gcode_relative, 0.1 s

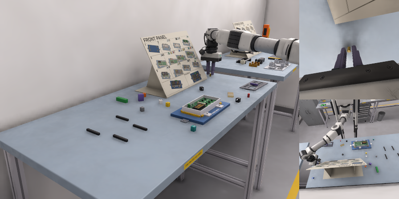R 825 -373 23, -2 0 -100, 100 -2 -2, 17. Base. Camera 166 1105 416, 57 -75 -34, -80 -60 0

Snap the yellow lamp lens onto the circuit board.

G91 G1 X0.0 Y0.0 Z0.0 A0.0 B0.0 C0.0 S0.0
